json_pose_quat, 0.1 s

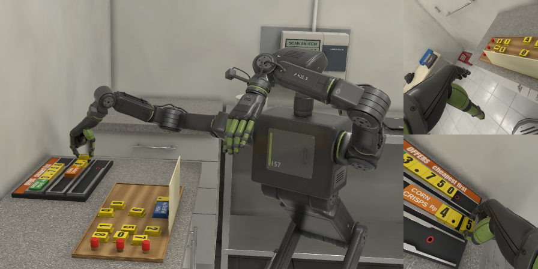R 314 -704 44, -6 13 -99, 46 -88 -14, 18, tips 15 24 124, 16 69 125, 7 45 63, -10 42 56, -22 42 51. L 426 -8 238, 0 0 -100, -100 0 0, 96, tips 15 12 123, 21 -106 124, 4 -106 125, -13 -107 122, -28 -104 102. Base. Camera 1713 714 671, -81 -53 -27, -55 83 3
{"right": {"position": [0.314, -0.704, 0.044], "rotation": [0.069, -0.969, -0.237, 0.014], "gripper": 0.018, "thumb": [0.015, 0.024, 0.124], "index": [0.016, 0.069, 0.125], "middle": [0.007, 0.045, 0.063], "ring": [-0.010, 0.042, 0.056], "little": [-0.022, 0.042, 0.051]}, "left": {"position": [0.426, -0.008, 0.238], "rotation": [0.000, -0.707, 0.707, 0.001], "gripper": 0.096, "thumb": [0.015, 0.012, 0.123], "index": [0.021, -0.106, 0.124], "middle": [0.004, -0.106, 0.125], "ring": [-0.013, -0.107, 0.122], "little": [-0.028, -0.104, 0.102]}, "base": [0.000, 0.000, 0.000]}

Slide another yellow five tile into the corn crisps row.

{"right": {"position": [0.316, -0.704, 0.039], "gripper": 0.003, "thumb": [0.016, 0.041, 0.120], "index": [0.017, 0.053, 0.120], "middle": [0.007, 0.044, 0.063], "ring": [-0.010, 0.043, 0.056], "little": [-0.022, 0.042, 0.050]}, "left": {"position": [0.426, -0.009, 0.238]}}
